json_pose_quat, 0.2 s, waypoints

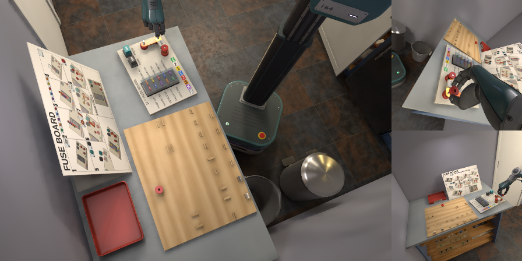R 139 -526 89, 2 1 -100, 87 49 2, 20, tips 15 27 124, 24 62 125, 5 62 125, -11 43 56, -22 42 51. Base. Camera 796 -244 1045, -32 -2 -95, -31 95 8
{"arm": {"position": [0.139, -0.526, 0.089], "rotation": [0.006, 0.505, 0.863, 0.011], "gripper": 0.020, "thumb": [0.015, 0.027, 0.124], "index": [0.024, 0.062, 0.125], "middle": [0.005, 0.062, 0.125], "ring": [-0.011, 0.043, 0.056], "little": [-0.022, 0.042, 0.051]}, "base": [0.000, 0.000, 0.000]}

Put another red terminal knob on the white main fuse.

{"arm": {"position": [0.140, -0.526, 0.087], "rotation": [0.006, 0.503, 0.864, 0.010], "gripper": 0.005, "thumb": [0.016, 0.041, 0.121], "index": [0.023, 0.056, 0.123], "middle": [0.005, 0.055, 0.122], "little": [-0.021, 0.041, 0.051]}}
